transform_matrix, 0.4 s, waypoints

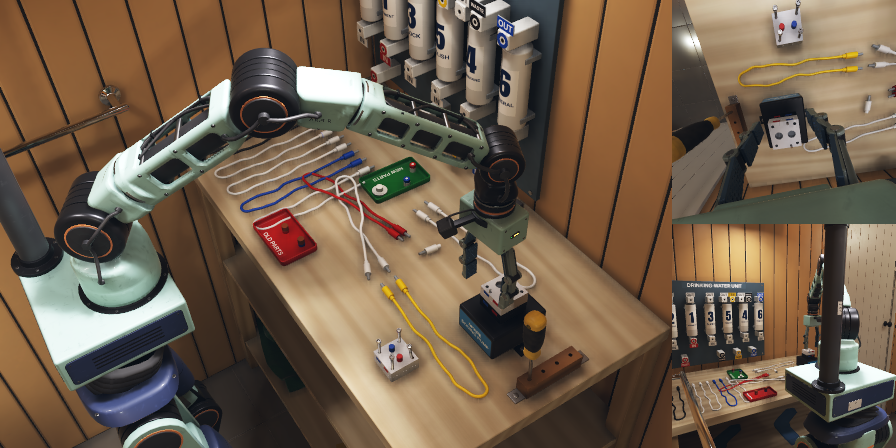R 559 -298 998, -1 1 -100, -9 100 1, 76. Base. Camera -32 -977 2037, 31 64 -70, 86 -50 -9
matrix: -0.996 -0.094 -0.008 0.559 -0.094 0.996 0.006 -0.298 0.008 0.007 -1.000 0.998; gripper: 0.076
base: 0.000 0.000 0.000

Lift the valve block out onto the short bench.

matrix: -1.000 0.005 0.002 0.594 0.005 1.000 0.005 -0.302 -0.002 0.005 -1.000 1.002
